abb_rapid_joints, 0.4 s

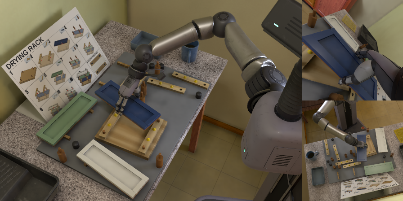R joints 113 66 55 98 -60 -44 -39, 509 -211 119, -1 -1 -100, 57 82 -2, 81, tips 13 -1 104, 21 97 100, 1 95 107, -8 34 55. Torso joints 718. Base. Camera 345 574 1055, 7 -65 -75, -99 -12 1
MoveAbsJ [113.0,65.5,55.0,97.8,-60.0,-44.4,-38.8], vmax, fine, tool0;
g_MoveTo 80.6;
Set_thumb [13.1,-1.0,104.4];
Set_index [20.9,96.9,100.4];
Set_middle [1.0,94.9,106.6];
Set_ring [-8.4,33.8,55.1];
Set_torso [718.4];
Set_base [0.0,0.0,0.0];

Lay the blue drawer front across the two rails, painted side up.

MoveAbsJ [104.4,62.0,59.7,98.9,-55.5,-45.4,-53.6], vmax, fine, tool0;
g_MoveTo 69.4;
Set_thumb [12.5,3.4,104.4];
Set_index [21.4,92.6,102.3];
Set_middle [0.5,88.0,108.3];
Set_ring [-8.4,33.5,54.4];
